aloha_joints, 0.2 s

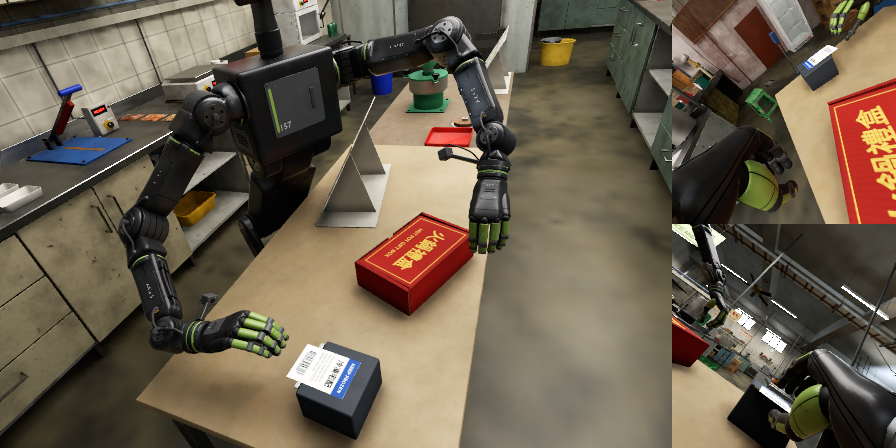R joints 1 51 -10 71 -14 53 61, 493 -372 871, 66 53 -53, 41 34 85, 29, tips 15 25 125, 21 69 125, 4 69 125, -12 70 122, -28 72 109. L joints 104 19 -141 68 -7 25 114, 609 81 912, 4 -7 -100, -51 86 -8, 15, tips 15 -32 124, 21 -62 125, 4 -62 125, -12 -62 121, -28 -64 109. Torso joints 437. Base. Camera 990 -510 1455, -70 44 -56, 61 78 -14
[1.817, 0.328, -2.460, 1.187, -0.119, 0.430, 1.985, 0.16, 0.015, -0.032, 0.124, 0.021, -0.062, 0.125, 0.004, -0.062, 0.125, -0.012, -0.062, 0.121, -0.028, -0.064, 0.109, 0.009, 0.884, -0.171, 1.241, -0.246, 0.926, 1.067, 0.30, 0.015, 0.025, 0.125, 0.021, 0.069, 0.125, 0.004, 0.069, 0.125, -0.012, 0.070, 0.122, -0.028, 0.072, 0.109, 0.437, 0.000, 0.000, 0.000]

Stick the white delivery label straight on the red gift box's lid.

[1.816, 0.327, -2.459, 1.184, -0.119, 0.432, 1.985, 0.16, 0.015, -0.031, 0.125, 0.021, -0.062, 0.125, 0.004, -0.061, 0.125, -0.012, -0.062, 0.121, -0.028, -0.064, 0.109, 0.099, 0.841, -0.227, 1.164, -0.278, 0.936, 1.065, 0.30, 0.015, 0.025, 0.125, 0.021, 0.069, 0.125, 0.004, 0.069, 0.125, -0.012, 0.070, 0.122, -0.028, 0.071, 0.109, 0.437, 0.000, 0.000, 0.000]
